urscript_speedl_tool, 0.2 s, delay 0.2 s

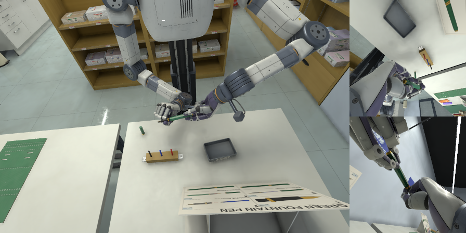R -119 558 420, -46 22 -86, -19 -97 -15, 0, tips 35 64 105, 21 42 64, 6 40 64, -10 38 59, -22 37 55. L -7 514 432, -97 22 -2, -21 -94 -26, 6, tips 14 -36 124, 24 -55 125, 6 -58 125, -10 -41 62, -21 -40 56. Base. Camera 755, -9 76 64, 99 11 0

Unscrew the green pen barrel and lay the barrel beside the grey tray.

speedl(in_tool([0.000, 0.000, 0.000, 0.00, 0.00, 0.00]), a=5) # right
rq_move(255) # right
set_thumb([0.000, 0.000, 0.000]) # right
set_index([0.000, 0.000, 0.000]) # right
set_middle([0.000, 0.000, 0.000]) # right
set_ring([0.000, 0.000, 0.000]) # right
set_little([0.000, 0.000, 0.000]) # right
speedl(in_tool([-0.001, 0.001, 0.000, -0.02, -0.01, -2.17]), a=5) # left
rq_move(255) # left
set_thumb([0.000, 0.000, 0.000]) # left
set_index([0.000, 0.000, 0.000]) # left
set_middle([0.000, 0.000, 0.000]) # left
set_ring([0.000, 0.000, -0.005]) # left
set_little([-0.003, 0.001, -0.008]) # left
set_base([0.000, 0.000, 0.00])
